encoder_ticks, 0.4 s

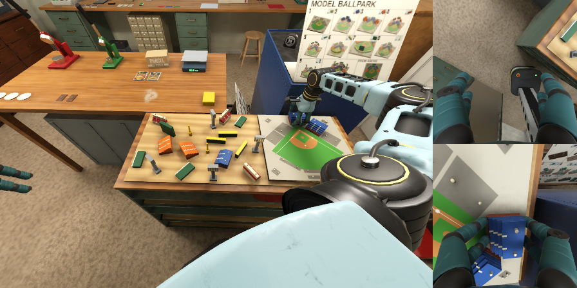R joints 57 87 -76 66 94 -66 13, 389 -657 46, 8 -7 -99, 83 -55 11, 52, tips 18 -34 131, 19 34 131, -19 34 131, -19 -34 131. L joints 72 58 -50 101 -95 115 -51, 467 306 248, 0 0 -100, 0 -100 0, 112, tips 19 66 131, 19 -66 131, -19 -66 131, -19 66 131. Torso joints 687. Base. Head -32 53. Camera 116 -41 580, 51 -32 -80, -53 -85 0
2695,3033,1185,2799,3119,1296,2193,52,18,-34,131,19,34,131,-19,34,131,-19,-34,131,2863,2708,1478,3199,962,3360,1463,112,19,66,131,19,-66,131,-19,-66,131,-19,66,131,687,0,0,2048,1683,2647

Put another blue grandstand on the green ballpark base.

2717,3062,1207,2843,3104,1253,2195,70,18,-44,131,19,44,131,-19,44,131,-19,-44,131,2862,2709,1478,3200,963,3360,1463,112,19,66,131,19,-66,131,-19,-66,131,-19,66,131,688,0,0,2048,1684,2647
